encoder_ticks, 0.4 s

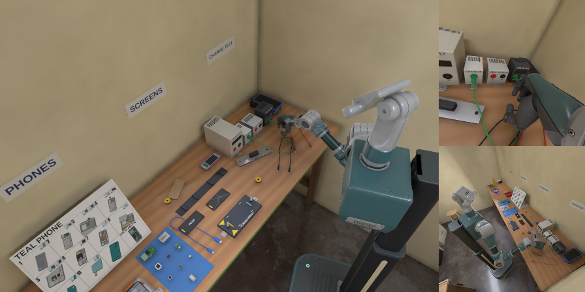R joints -13 19 38 120 18 -69 35, 407 -471 98, 35 8 -93, 58 -80 15, 11, tips 18 29 107, 18 66 108, 6 43 75, -10 40 66, -22 39 59. Torso joints 718. Base. Camera 211 694 1226, 29 -63 -72, -93 -35 -7
1897,2262,2483,3412,2249,1258,2450,11,18,29,107,18,66,108,6,43,75,-10,40,66,-22,39,59,718,0,0,2048

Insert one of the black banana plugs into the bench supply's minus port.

1803,2357,2467,3418,2488,1272,2261,10,18,29,107,18,66,108,6,43,75,-10,40,65,-21,39,59,718,0,0,2048
